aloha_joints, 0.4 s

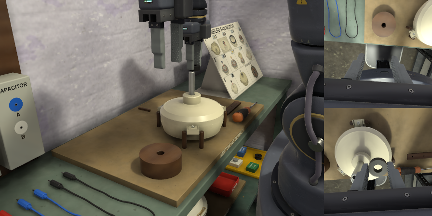R joints -5 24 10 98 -26 65 27, 455 -169 211, 1 0 -100, 0 -100 0, 34. L joints -16 11 15 105 -21 75 38, 363 110 288, 0 0 -100, 0 -100 0, 50. Torso joints 542. Base. Camera 60 577 405, 53 -77 -37, -83 -56 -3
[-0.274, 0.198, 0.266, 1.837, -0.361, 1.316, 0.671, 0.45, -0.089, 0.426, 0.167, 1.716, -0.459, 1.132, 0.463, 0.31, 0.542, 0.000, 0.000, 0.000]

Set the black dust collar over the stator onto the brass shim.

[-0.274, 0.197, 0.266, 1.837, -0.361, 1.315, 0.671, 0.45, -0.192, 0.470, 0.194, 1.645, -0.448, 1.200, 0.565, 0.00, 0.542, 0.000, 0.000, 0.000]
